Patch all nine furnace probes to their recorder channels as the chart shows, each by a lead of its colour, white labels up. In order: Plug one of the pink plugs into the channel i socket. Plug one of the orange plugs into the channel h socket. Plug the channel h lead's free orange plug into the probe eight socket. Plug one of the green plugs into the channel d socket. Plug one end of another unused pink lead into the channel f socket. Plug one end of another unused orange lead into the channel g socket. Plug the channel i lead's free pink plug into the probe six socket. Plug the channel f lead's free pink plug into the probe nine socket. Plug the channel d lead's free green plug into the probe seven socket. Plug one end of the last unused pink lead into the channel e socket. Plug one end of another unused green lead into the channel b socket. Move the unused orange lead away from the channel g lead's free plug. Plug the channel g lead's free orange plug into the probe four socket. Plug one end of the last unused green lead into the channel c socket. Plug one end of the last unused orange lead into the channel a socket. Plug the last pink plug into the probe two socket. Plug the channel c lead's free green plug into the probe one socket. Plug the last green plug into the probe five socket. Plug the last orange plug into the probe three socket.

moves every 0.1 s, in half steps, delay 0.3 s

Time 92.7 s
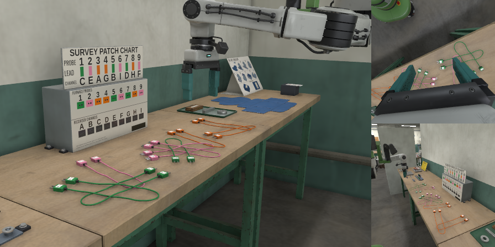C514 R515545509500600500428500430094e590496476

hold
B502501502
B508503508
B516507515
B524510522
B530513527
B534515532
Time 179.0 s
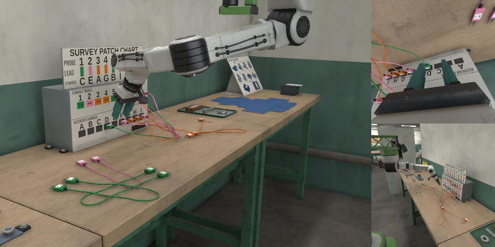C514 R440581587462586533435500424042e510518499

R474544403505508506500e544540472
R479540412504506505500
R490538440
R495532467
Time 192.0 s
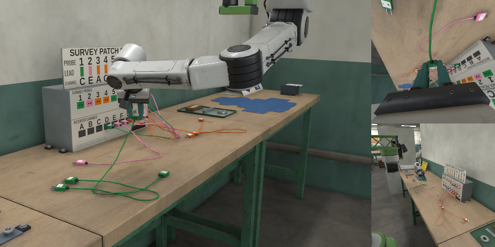C514 R462568551495582557400500491024e537520474

R429510589500434500500e423484561
R429524586498438501500e424508577
R427542584498440501500e423514591
R436568569498452501500e436524590
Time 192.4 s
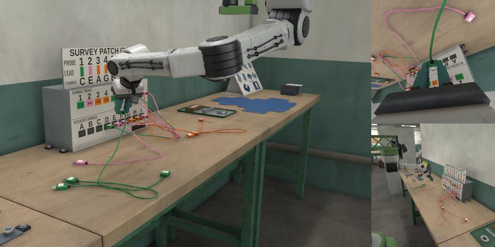C514 R445569572465582546421501438024e521514485

R447590552498468501500e456542583
R462598533498482501500e477552565
R475590519e490546546
R476562513e492530536
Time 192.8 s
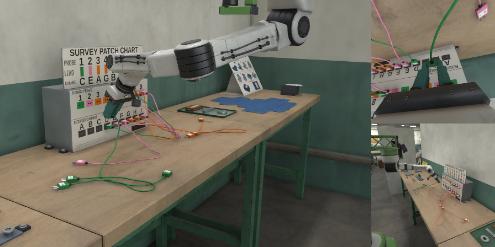C514 R431581587451581531446500416024e508520503

R471528515e486512536
R472506516
R478500511
R487500506
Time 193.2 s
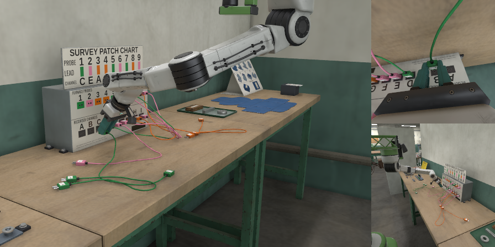C514 R426594591450581530449500414024e506526510

R493500504
hold
hold
hold
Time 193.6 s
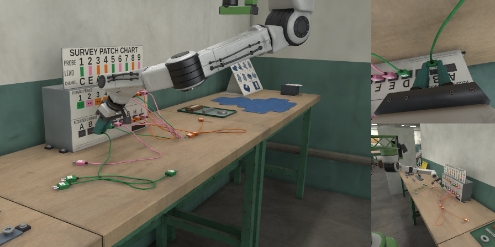C514 R422594594450581529449500414024e504526515

R500500500
hold
hold
hold
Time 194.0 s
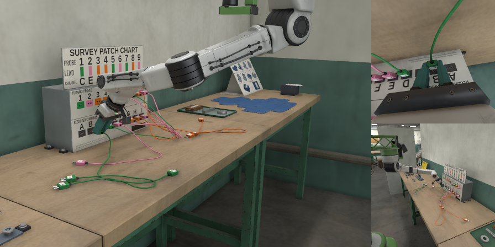C514 R422594594450581529449500414024e504527516

R494500502
R487502506502498499500
R482502510
R482500513
R479498513
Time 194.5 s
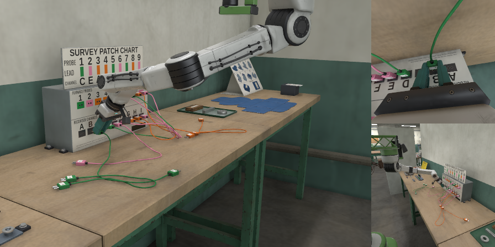C514 R421595594450581529449500414024e503527517

R472498516
R478500514
R478500514
R481500511
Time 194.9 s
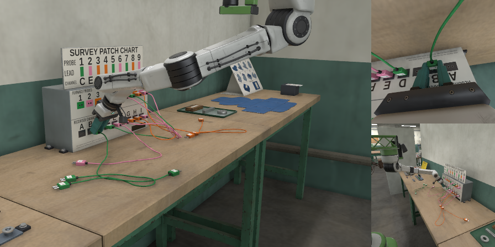C514 R417595596451582529450501414024e502527522

hold
R493500504
R502500499
R504500499e502496490
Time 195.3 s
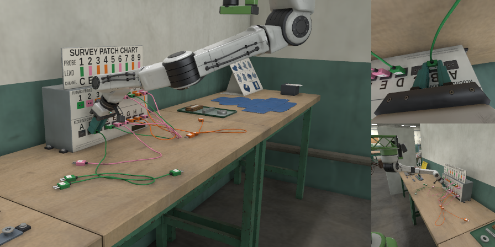C514 R416595597452583529450500414024e501527523

R504498499
hold
hold
R503498500500500500510
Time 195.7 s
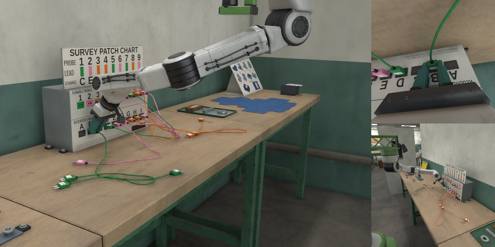C514 R416595597450582529450500414024e501527522

hold
hold
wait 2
R502500499
R512490492
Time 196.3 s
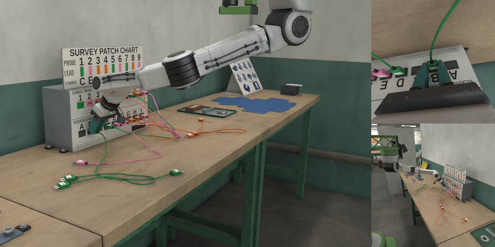C514 R416595597450582529450500414030e501526522

R530470482
R549446471
R566432464
R584430469499496498500e527460424
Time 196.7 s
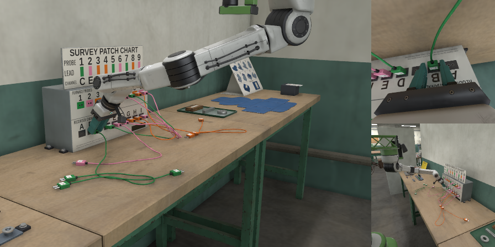C514 R418593596450582529450500414034e502525518

R602436483498490494500e521456439
R610454505496486493500
R611478530496482493500
R611498552495480491483
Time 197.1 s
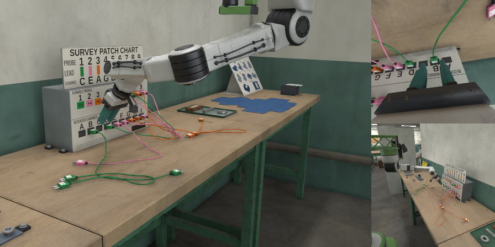C514 R434580589450582528451500413034e508518503

R607512566496478490500e471512555
R606518570496478490500
R604520571495476488500
R603518570495476488500
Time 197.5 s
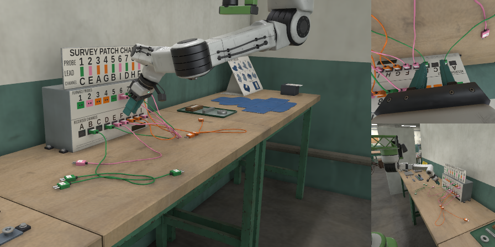C514 R454576595451585520462500408034e507517504

R603518570498474489500e477534599
R604518568498474489500e483534602
R603518570498474489500e491540609
R604520571498476489500e496536612
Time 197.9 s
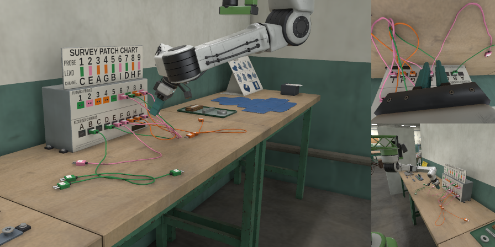C514 R476580609455589510478500402017e501523521

R604520571501476489500e490498617
R603518570501476489500e490476620
R602518568499476490500e500476622
R601520571502478490500e513482621
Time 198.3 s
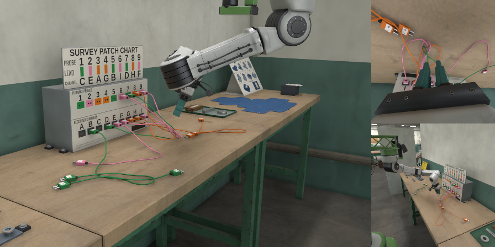C514 R501584626462593500499500400017e498530550

R600524575502480490500e526502612
R587534576502482490500e540526598
R569548573502484493500e547538581
R546552558502488496500e540534558
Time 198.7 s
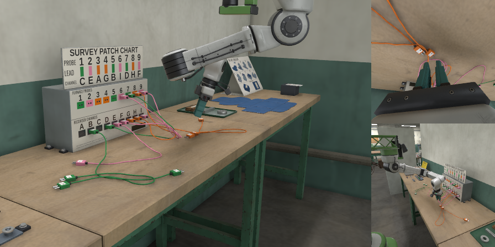C514 R520588639468595495514500401017e498526570

R524548537502494496500e528528532
R507534518
R502518506
R501506502
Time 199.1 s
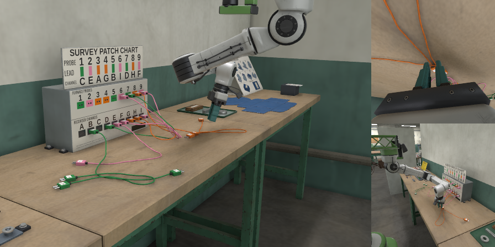C514 R535597654474596492526499403017e507533588

hold
hold
hold
hold
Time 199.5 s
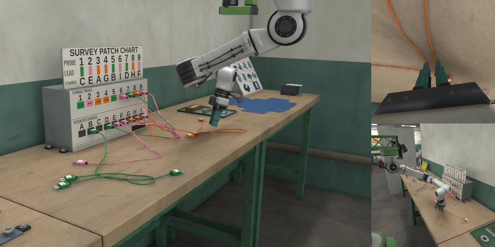C514 R536602656475597493526500404017e509535590

R500522497501498502500
R500542497501496502500
R500544497
R502532499500498500500
R502516499
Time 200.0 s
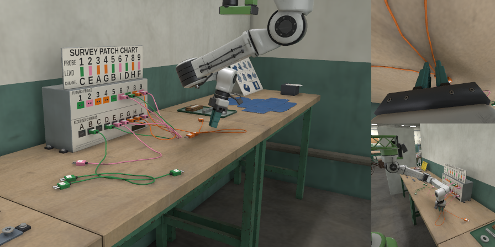C514 R536605656475597493527500404017e510536589

hold
hold
R500500500500500500483
hold
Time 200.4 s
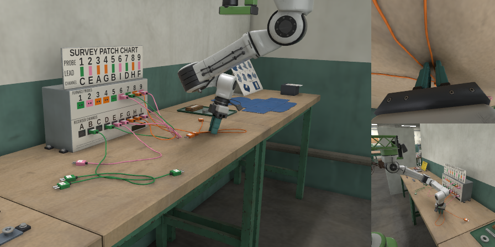C514 R536611656475596493529500404017e512540589

hold
hold
hold
hold
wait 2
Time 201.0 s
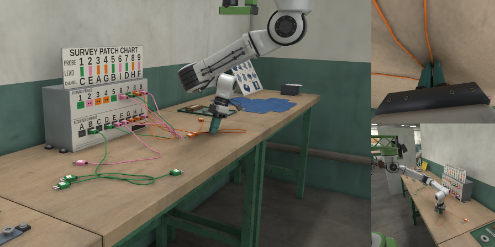C514 R536611656475596493529500404003e512540588

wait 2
R492482497500498500500e490486498
R482464494e483478493
R478454493500496500500e480474489
R477452491500494500500
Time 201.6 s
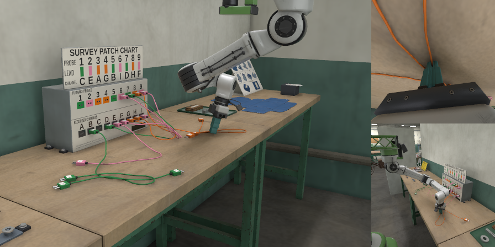C514 R536611656475596493529500404003e512540588

R478450493500492500500
R476448494500492500500
R479448497499492498500
R482448497500492500500e486470499
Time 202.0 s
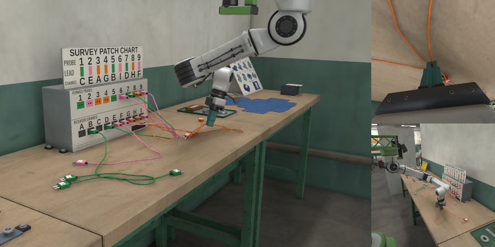C514 R531601654475597492532501405003e508535586

R486446499500492500500e483456504
R492444499498494501500e482446510
R498444504498494501500e485440516
R504446505500494500500e488440516
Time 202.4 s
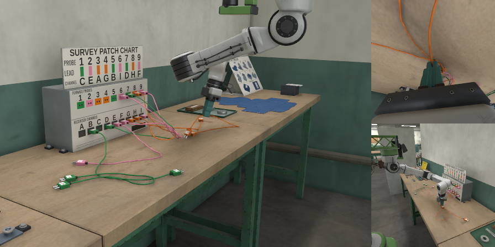C514 R527590654476597491538501407003e505530585

R507452505e492450515
R507462505500496500500e495460512
R505476503e497470508
R503488500e498474507
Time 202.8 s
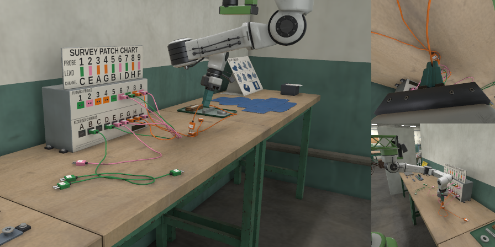C514 R527577654476597490542500409003e501516588

hold
R500498500
hold
hold
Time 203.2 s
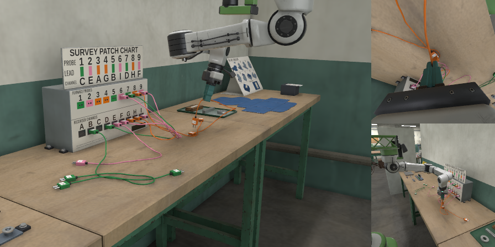C514 R528574655476597489543501410003e501511590

hold
hold
hold
hold
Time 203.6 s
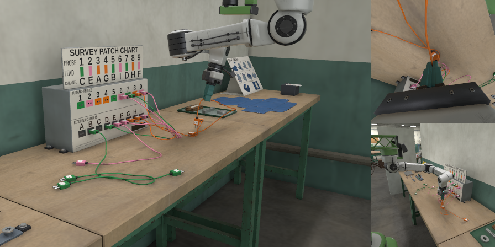C514 R528574655476597489543500410003e501510590

hold
hold
hold
hold
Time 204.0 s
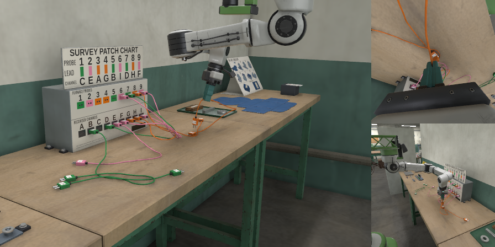C514 R528574655476597489543501410003e501510590

hold
hold
hold
hold
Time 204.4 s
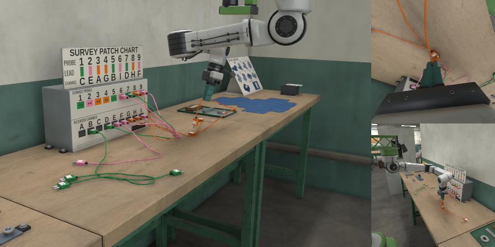C514 R528574655476597489543501410003e501510590

hold
hold
hold
hold
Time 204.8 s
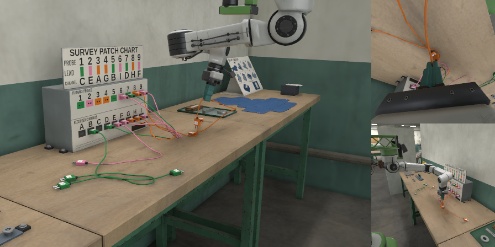C514 R528574655476597489543501410003e501510590

hold
hold
hold
hold
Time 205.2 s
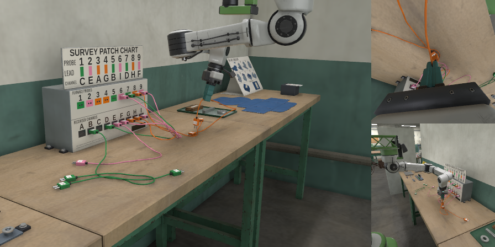C514 R528574655476597489543501410003e501510590

hold
hold
hold
hold
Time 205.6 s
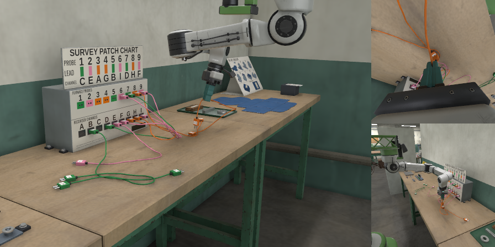C514 R528574655476597489543501410003e501510590

hold
hold
hold
hold
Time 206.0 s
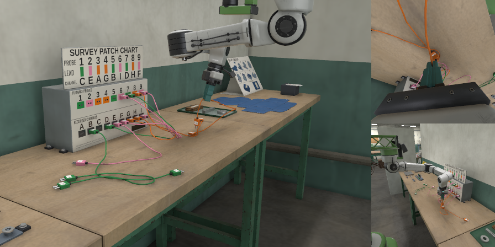C514 R528574655476597489543501410003e501510590

hold
hold
hold
hold
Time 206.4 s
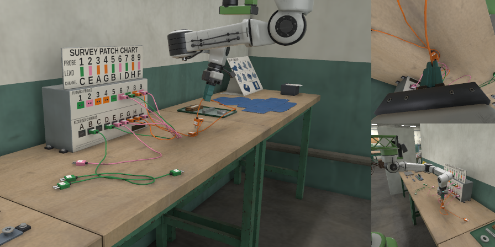C514 R528574655476597489543501410003e501510590

hold
R512496484500498500500
R526494466
R536494456500496500500
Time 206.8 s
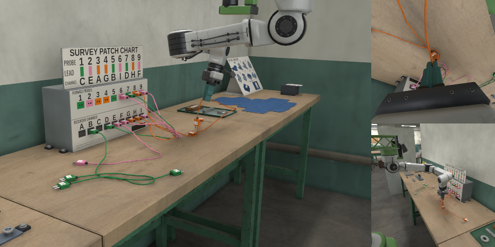C514 R528574655476597489543501410003e501510590

R539496453499494498500e495500488
R540500452499492498500e493482492
R540506452499492498500e495484494
R541522465500492500500e503506503
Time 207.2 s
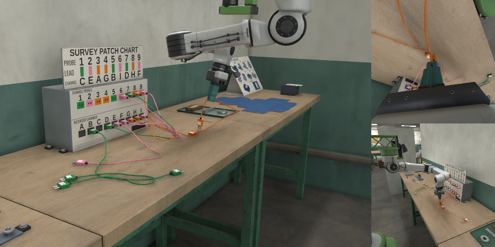C514 R533573648476597489545501411003e500511587

R540538481500492500500e511526512
R540546500500492500500
R536546514499494498500
R534548521499494498500
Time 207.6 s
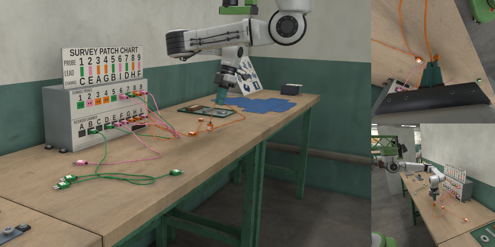C514 R542576639477597488550501413003e499510586

R534548524500494500500
R534550524501494502500e527528535
R532550522
R530550522
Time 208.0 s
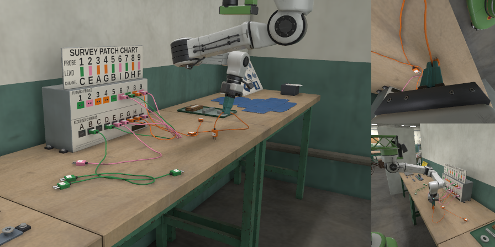C514 R550588643478597485555500416003e505520594

R530552522e531546518
R528554520e532546515
R526554517e530536516
R517548514e522524513
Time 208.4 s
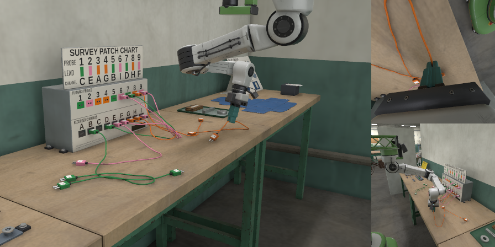C514 R557599648478596485556500417003e511527600

R509540508e517520507
R505522503e507512502
Re503504500
R500498500500498500500
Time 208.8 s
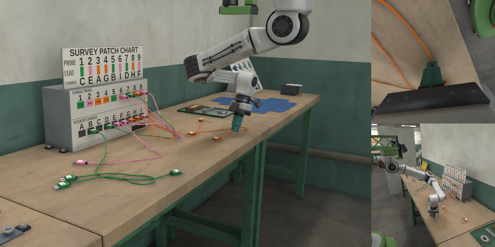C514 R561609651478596485556500417003e517533602

hold
R500500500500500500510
hold
hold
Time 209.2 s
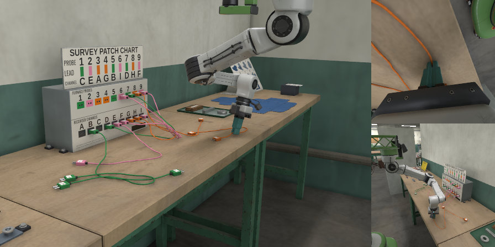C514 R561610651478597485557500418003e517534602

hold
R498494501
R495470507500506500500
R488446516498516501500
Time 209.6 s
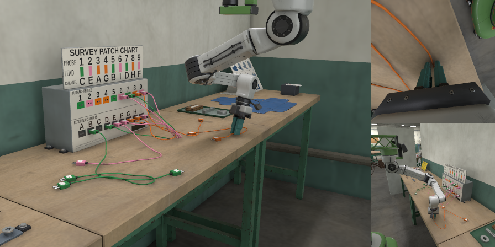C514 R561610651478597485556500417013e517534602

R472440541497540505500e494442529
R456450565495562510529e497428540
R448464574498574513500e502436536
R450476573499576514500e501446526
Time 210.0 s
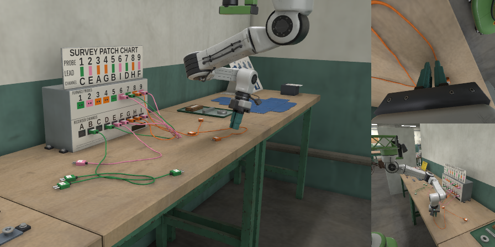C514 R559603653476596487549500413013e516531603

R454482572501576513500e499452517
R455486571501576513500e494456508
R458488568503576513500e489462499
R461488568506576513500e485466492
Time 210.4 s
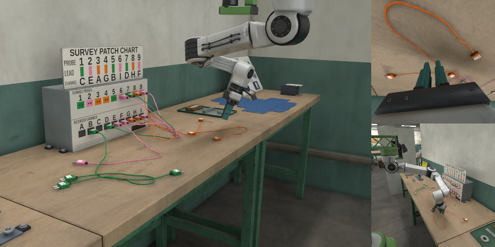C514 R547595671463593504491500400024e515515611

R461488568508576512500e480470483
R461490571508576509500e477478477
R461494574509576508500e478486474
R461498574511576506500e479496473
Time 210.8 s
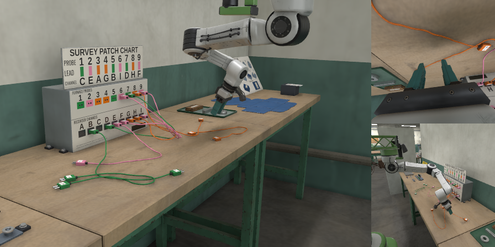C514 R539593685464589528439500421042e513507610

R462508573511572504500e487506482
R464518571511566504500e498506494
R472526556510548502500
R482530534507526502500
